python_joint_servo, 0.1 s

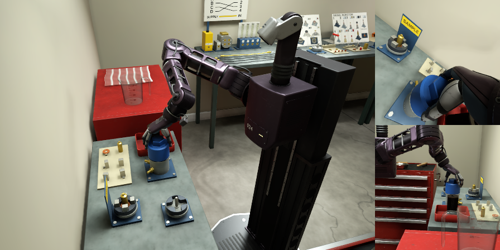R joints 121 48 -125 136 60 -78 111, 434 -163 126, 0 2 -100, 94 -34 0, 75, tips 13 -3 105, 18 84 105, 3 83 106, -11 79 102, -23 76 91. Torso joints 643. Base. Camera 689 590 703, -38 -76 -53, -90 45 0
arm.servo_j([2.120, 0.845, -2.179, 2.379, 1.049, -1.367, 1.945])
arm.gripper.move(0.075)
arm.move_thumb(0.013, -0.003, 0.105)
arm.move_index(0.018, 0.084, 0.105)
arm.move_middle(0.003, 0.083, 0.106)
arm.move_ring(-0.011, 0.079, 0.102)
arm.move_little(-0.023, 0.076, 0.091)
torso.move(0.643)
base.move(0.000, 0.000, 0.000)

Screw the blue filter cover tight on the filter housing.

arm.servo_j([2.232, 0.544, -2.338, 2.244, 1.358, -1.432, 2.468])
arm.gripper.move(0.060)
arm.move_thumb(0.015, 0.040, 0.103)
arm.move_index(0.017, 0.058, 0.107)
arm.move_middle(0.003, 0.066, 0.105)
arm.move_ring(-0.010, 0.074, 0.102)
arm.move_little(-0.023, 0.078, 0.090)
torso.move(0.645)
